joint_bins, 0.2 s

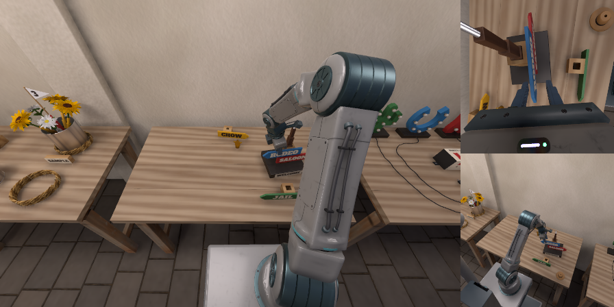R joints 15 31 16 110 -43 37 -65, 573 -75 195, 17 -27 -95, -98 -17 -12, 36. Torso joints 555. Base. Camera 3 150 805, 66 0 -75, -1 -100 0

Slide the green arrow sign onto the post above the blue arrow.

148 107 134 168 137 84 126 93 128 128 128 128
